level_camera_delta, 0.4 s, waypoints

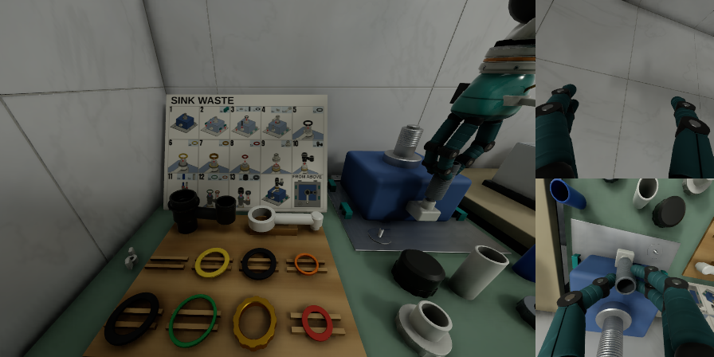R 324 137 290, -1 100 5, -97 0 -23, 17, tips 0 -18 145, 12 16 147, -12 16 146. L -145 -620 118, -77 10 63, 20 97 10, 126, tips 0 75 145, 12 -74 147, -12 -74 147. Base. Head -27 29. Camera 281, 0 48 88, 100 0 0

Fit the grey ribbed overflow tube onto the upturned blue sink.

R500509503500500500485t500513495i500488496m500492497 L499500500 B500500500
